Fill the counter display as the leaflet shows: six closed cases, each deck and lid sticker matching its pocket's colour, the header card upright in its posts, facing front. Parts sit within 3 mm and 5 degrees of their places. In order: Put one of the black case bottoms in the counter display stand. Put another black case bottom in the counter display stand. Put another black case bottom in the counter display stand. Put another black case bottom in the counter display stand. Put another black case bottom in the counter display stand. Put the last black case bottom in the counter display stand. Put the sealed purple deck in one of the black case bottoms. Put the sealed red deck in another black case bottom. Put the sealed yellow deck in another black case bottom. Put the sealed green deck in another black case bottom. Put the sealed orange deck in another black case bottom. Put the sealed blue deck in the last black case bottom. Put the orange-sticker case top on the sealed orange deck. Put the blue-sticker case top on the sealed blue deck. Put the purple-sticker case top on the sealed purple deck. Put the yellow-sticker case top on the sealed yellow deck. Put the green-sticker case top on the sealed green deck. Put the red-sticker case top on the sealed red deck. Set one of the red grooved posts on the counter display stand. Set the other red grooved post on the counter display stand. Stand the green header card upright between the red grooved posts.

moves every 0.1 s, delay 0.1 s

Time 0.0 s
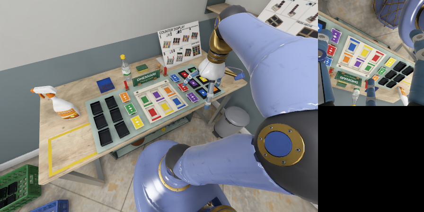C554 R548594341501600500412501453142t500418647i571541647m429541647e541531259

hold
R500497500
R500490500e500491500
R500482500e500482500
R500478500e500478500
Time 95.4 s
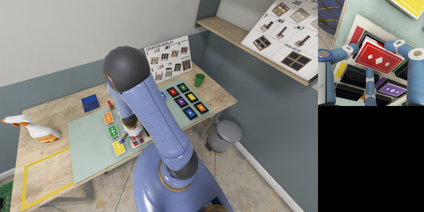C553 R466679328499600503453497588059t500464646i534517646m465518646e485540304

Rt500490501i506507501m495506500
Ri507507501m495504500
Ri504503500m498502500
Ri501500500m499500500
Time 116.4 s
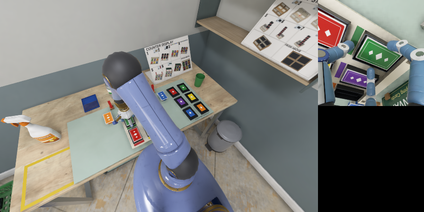C554 R452679355499600504452495588076t500455647i540523647m460523647e478549314

hold
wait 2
R499495500t500499500
R496490500
R487493501
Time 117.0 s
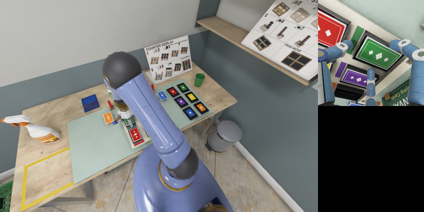C554 R451677355498600504452495588076t500454647i540523646m460523646e479548313

R477498503499500500500
R465500505
R457500505499500499500
R453500505499500499500
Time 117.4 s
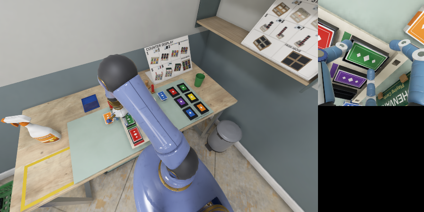C554 R439676356499600503452497588076t500454647i540523646m460523646e471553312

R454500506499500500500
R459500505499500501500
R468501504499500500500
R479504503
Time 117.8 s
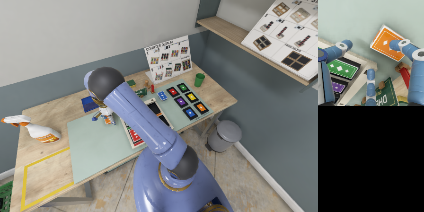C554 R420676358500600501452499588076t500454647i540523646m460523646e463562313

R489506502500500501500
R496504500
hold
hold
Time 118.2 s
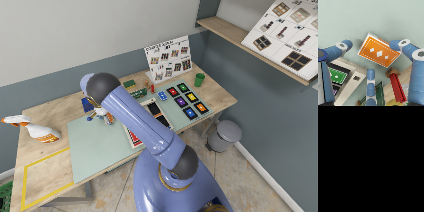C554 R416678359500600501452499588076t500454647i540523646m460523646e462565314

hold
R500507500
R500514500
R499514500
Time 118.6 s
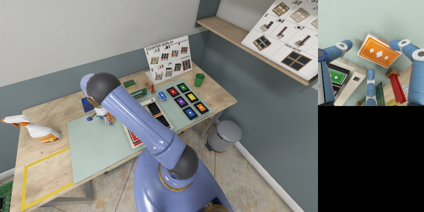C554 R416681359500600501452499588076t500454647i540523646m460523646e461567315

R500511500
R500506500
hold
hold
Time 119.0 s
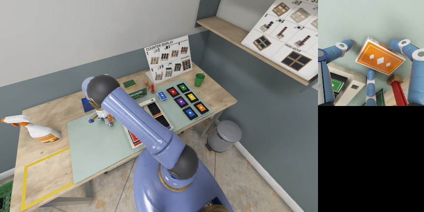C554 R415684359500600501452499588076t500454647i540523646m460523646e460568316

Rt500503500i498498500m502499500
Rt500508500i493496500m507496500
Rt500512500i490494500m510494500
Rt500512500i490494500m510494500
Rt500500499i499499500m501500500
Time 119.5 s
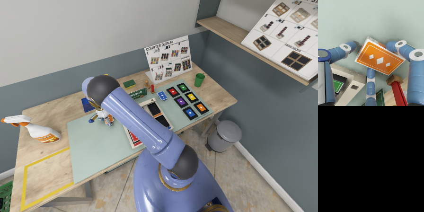C554 R415684359500600501452499588060t500465647i534519647m466519647e460568316

Rt500500499i495498498m505498498
Rt500500499i492497498m508497498
Rt500503499i492497498
Rt500505499i490496498m510496498
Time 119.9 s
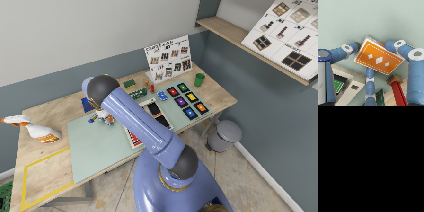C554 R415684359500600501452499588058t500466645i534517646m466517646e460568316

hold
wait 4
R501498500
R501495500
R502487500
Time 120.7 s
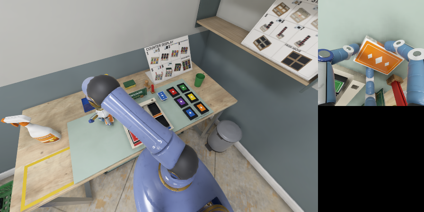C554 R416684359500600501452499588056t500468645i534517646m466517646e460568315

R505479501
R511478503
R519483505
R530490507
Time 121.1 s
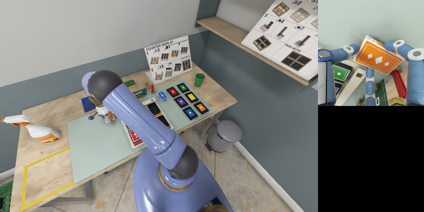C554 R421675360500600501452499588056t500468645i534517646m466517646e465561314

R540496509i490498498m510498498
R546498511
R548499511e520487506
R549500511
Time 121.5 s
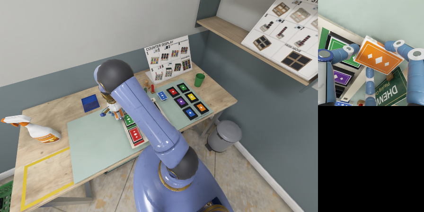C554 R440674365500600501452499588056t500468645i534517646m466517646e474554317

R549500512
R548499511
R549499511
R549500512
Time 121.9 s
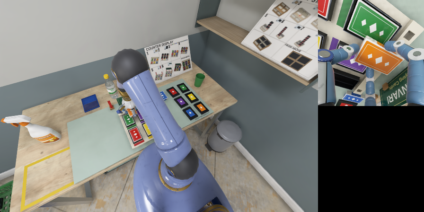C553 R462674370500600501452499588056t500468645i534517646m466517646e485550321

R549499512
R549499512
R547499511
R542500510
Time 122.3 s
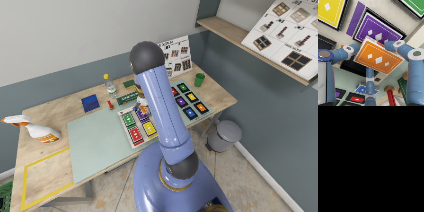C554 R484674375500600501452499588056t500468645i534517646m466517646e496548325

R534501508
R522503505
R511505503
R504504501
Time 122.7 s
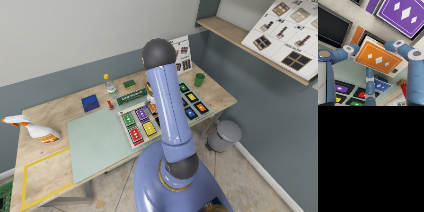C554 R495676377500600500452500588056t500468645i534517646m466517646e501548328

hold
hold
hold
R500501501501500500500
R500502501
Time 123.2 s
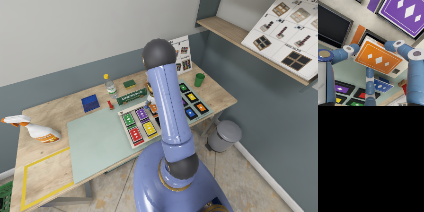C554 R495676377500600501452500588056t500468645i534517646m466517646e501549328

R500504500
R500504500
R500504500
R500504500t500501500i492499499m508499499
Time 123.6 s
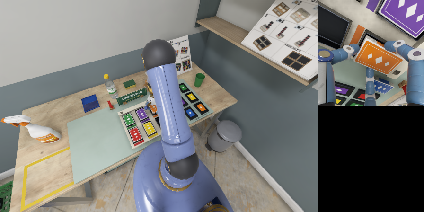C554 R495678378500600501452499588056t500468645i534517646m466517646e501550330

Ri497500500m503500500
Rt500499500i501500500m499500500
Ri501501500m499501500
Rt500497500i502501500m499501500
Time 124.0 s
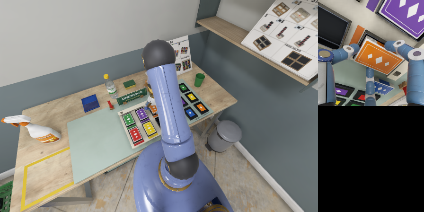C554 R495679378500600501452499588058t500467645i535517646m464517647e501550330

Rt500497500i502502500m498501500
Rt500493500i506504500m496503499
Rt500491501i507505500m496504500
Rt500492501i504504500m497504500
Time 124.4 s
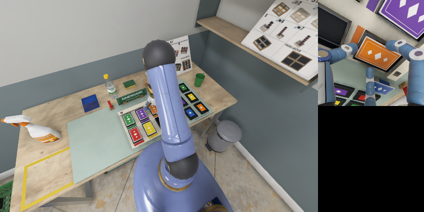C554 R495679378500600501452499588069t500460645i539520646m461520646e501550330

Rt500494501
hold
Rm500501500
Ri500501500
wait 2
R501495501t500499500m499501500
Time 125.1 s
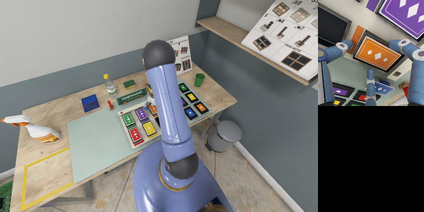C554 R495679378500600501452499588076t500454646i540523646m461523646e501550330

R502491504
R506493512
R510497521
R515500531
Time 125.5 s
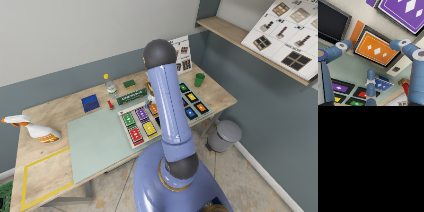C553 R497676383500600501452499588077t500454646i540523646m460523646e503550331

R519500539
R521501542
R520501541
R518500536
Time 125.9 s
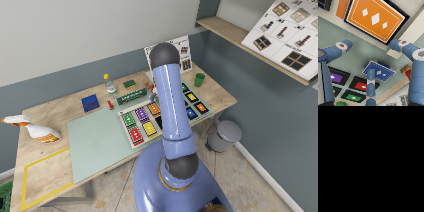C554 R506676400501600500452500588077t500453646i540523646m460523646e507559340

R514500529
R509503519
R505506509
R502505503
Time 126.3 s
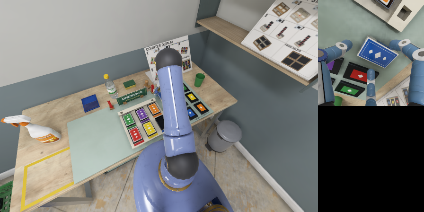C554 R511678409501600501452500588077t500453646i540523646m460523646e510565345

R500501501
hold
hold
R501507499
R502514499500501501500
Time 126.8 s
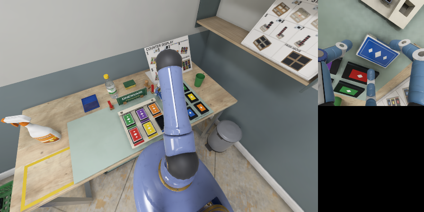C553 R511679410501600501452499588077t500453646i540523646m460523646e510565346

R502515499
R501512499
R500506500
hold
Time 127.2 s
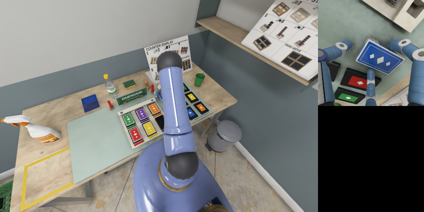C554 R511684409500600501453499588077t500453646i540523646m460523646e510568347

hold
Rt500503500i498499500m502499500
Rt500508500i493496500m507496500
Rt500512500i490494500m510494500
Rt500512500i490494500m510494500
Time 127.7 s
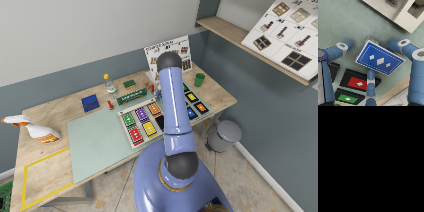C554 R511684409500600501453499588068t500458647i537521646m463521646e510568347

Rt500501500i499500500m501500500
Rt500500499i496499499m504498499
Rt500501499i492497498m508497498
hold
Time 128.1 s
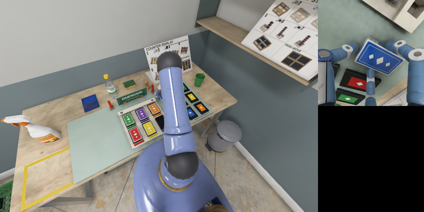C554 R511684409500600501453499588060t500464646i534519647m465519647e510568347

Rt500505499i490495498m510495498
Rm510496498
hold
hold
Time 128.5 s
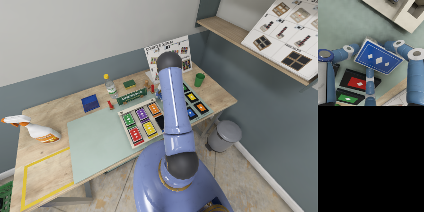C554 R511684409500600501453499588055t500468645i534516646m466517646e510568347

hold
Ri490498498
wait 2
R500498500
R500495499
R500487498
R500479495
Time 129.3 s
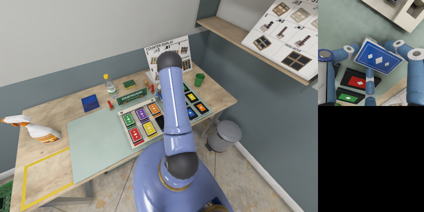C554 R511681409500600501453499588055t500468645i534516646m466517646e511566346

R500478488
R499482480
R499489469
R499496459499500499500
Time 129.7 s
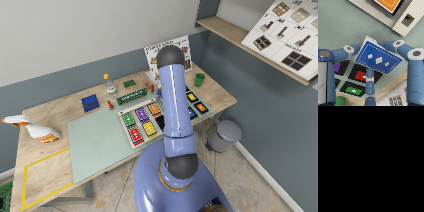C554 R511674398500600502453499588055t500468645i533516646m466517646e511557339

R498499452m510498498
R498499449499499500500
R499499449
R499499449
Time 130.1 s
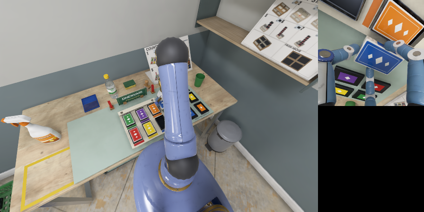C554 R510674379500600501452499588055t500468645i533516646m466517646e510547329

R498499448
R498499450
R498499456
R499500464499499500500
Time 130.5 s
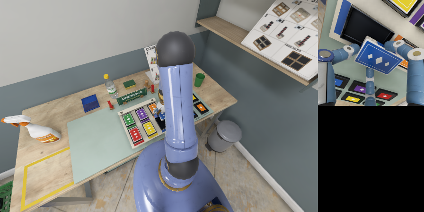C553 R509674355500600501452499588055t500468645i534516646m466517646e511539318

R499503477
R500505488
R500504495
hold
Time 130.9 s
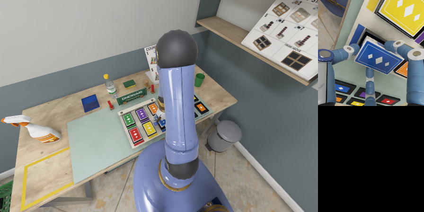C554 R509676350500600501451499587055t500468645i533516646m466517646e511539317

hold
hold
R501502501501500500500
R501504501
R500505500
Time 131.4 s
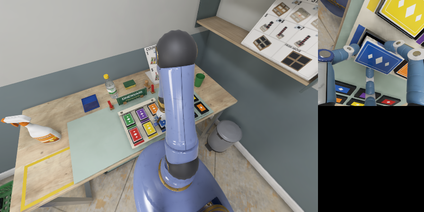C554 R509677350500600501451499587055t500468645i533516646m466517646e511539318

R500504500
R500504500
R500504500t500501500i492499499m508499499
Ri497500500m503499500
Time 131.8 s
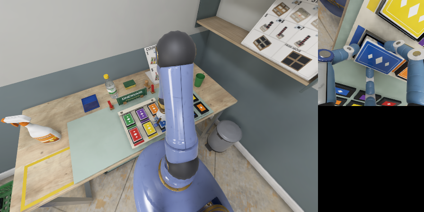C554 R509679350500600501451499587056t500468645i533516646m466517647e511540320

Rt500499500i501500500m499500500
Rt500498500i501501500m499501500
Rt500497500i502501500m499501500
Rt500497500i503502500m499502500
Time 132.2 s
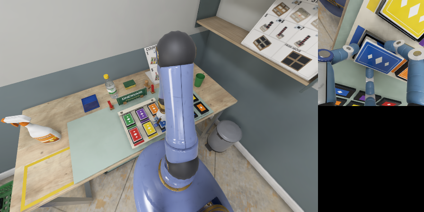C554 R509679350499600501451498587059t500466645i534517646m464518647e511540320

Rt500493500i506504500m496503499
Rt500490501i508507501m495505500
Ri505505501m497504500
Rt500494501i501503500
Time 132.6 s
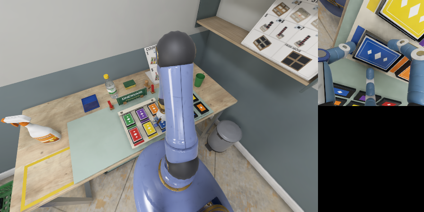C554 R509679350500600501451499587075t500456646i541522647m460522647e511540320

hold
hold
R501495500t500497500i502501500m498502500
R504490502t500492500i507504500m493505500
R513493505t500492500
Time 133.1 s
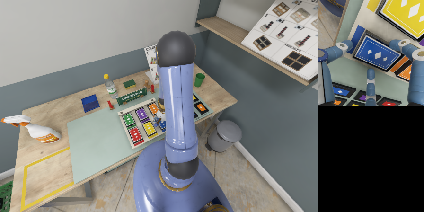C554 R510677351500600502451498587081t500451647i542524647m458524647e512539318

R523498510
R532500514500501500500
R539500518i501501500e520504509
R543500519500501500500e521506510
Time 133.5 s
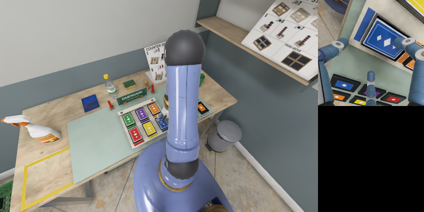C553 R524676357500600502452498588092t500446647i547527647m454527647e520540321

R545500519500501500500e523507509
R546500520500502500500
R545500520
R544500520501501499500
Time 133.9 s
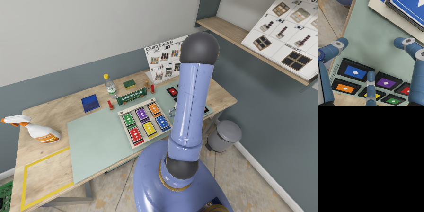C554 R544676365499600501454499589092t500446647i547527647m453527647e530544325

R545500519501501499500
R545500519
R545500520500502500500
R544500520
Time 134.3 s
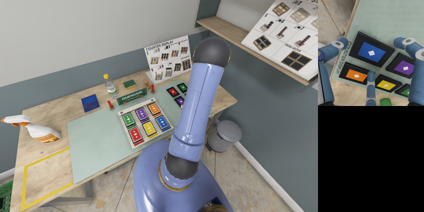C554 R561676372499600501455499589092t500446647i547527647m453527647e540550329

R543500519501501499500
R536501516501501499500
R527503512
R517508507
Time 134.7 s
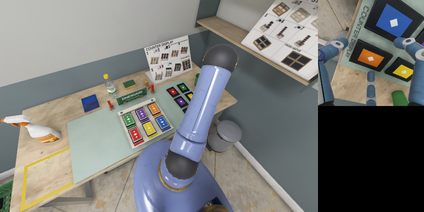C554 R579677380500600501457499590092t500446647i547527647m453527647e549556333

R508511503
R503507501
hold
hold
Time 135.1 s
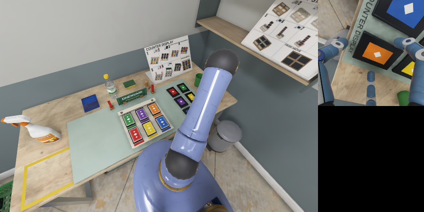C554 R582680381500600501457499590092t500446647i547527647m453527647e550559334

hold
R501503500500498500500
R503506499500496500500
R503509499500496500500
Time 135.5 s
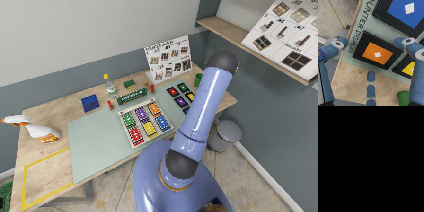C554 R583681381500600501455499589092t500446647i547527647m453527647e551559334

R502511499500497500500
R501510499
R500509500
hold
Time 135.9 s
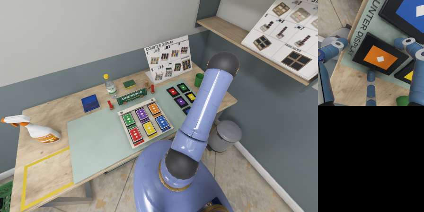C554 R584685381500600501452499587092t500446647i547527647m453527647e553562336

Rt500503500i498499500m502499500
Rt500508500i493496500m507496500
Rt500512500i489494500m511494500
R500503499t500512500
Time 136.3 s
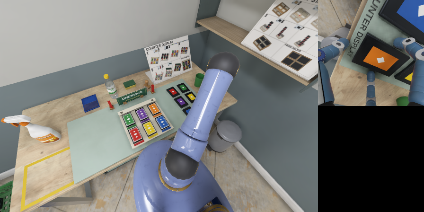C553 R584686381500600502452499587084t500453647i545525646m455525646e553562336

Rt500512500i489494500m511494500
Rt500500499i489494500m511494500
Rt500502499i498499500m502498500
Rt500503499i497499500m503498500
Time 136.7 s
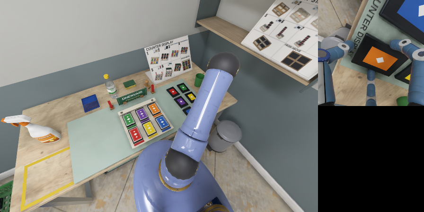C553 R584685381500600501452499587077t500456647i541523647m458524647e553562336

Rm503499500
hold
hold
R499501500
R499498500
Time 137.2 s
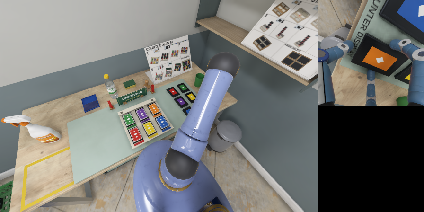C553 R584685381500600501452499587077t500456647i541523647m458524646e553562336

R497489499
R495479499
R489477500500500499500
R481480500
